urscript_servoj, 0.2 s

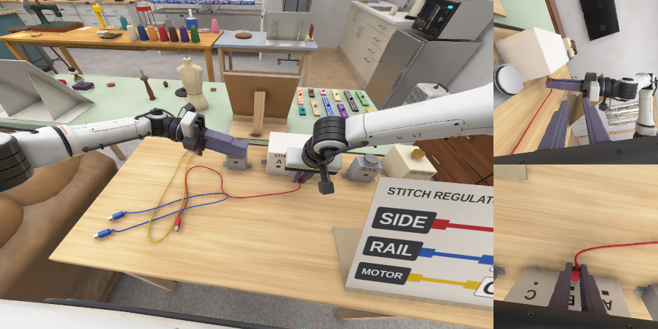R joints 109 25 -127 105 -101 55 -95, 514 -124 887, 33 -1 -94, 2 100 0, 15. L joints 77 42 -98 70 -7 67 -24, 508 59 1003, -14 -97 -17, -16 -15 98, 27. Torso joints 379. Base. Head 6 48. Camera 148 8 1346, 66 7 -74, 11 -99 0
servoj([1.9005, 0.4411, -2.2208, 1.8297, -1.7698, 0.9528, -1.6649]) # right
rq_move(225) # right
servoj([1.3431, 0.7277, -1.7032, 1.2203, -0.1220, 1.1670, -0.4142]) # left
rq_move(201) # left
set_torso([0.379])
set_base([0.000, 0.000, 0.0000])
set_head([0.1057, 0.8394])

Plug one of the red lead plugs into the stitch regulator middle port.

servoj([1.8820, 0.4582, -2.2091, 1.8292, -1.7896, 0.9623, -1.6711]) # right
rq_move(254) # right
servoj([1.3441, 0.7288, -1.7029, 1.2213, -0.1218, 1.1675, -0.4135]) # left
set_base([0.000, 0.000, -0.0002])
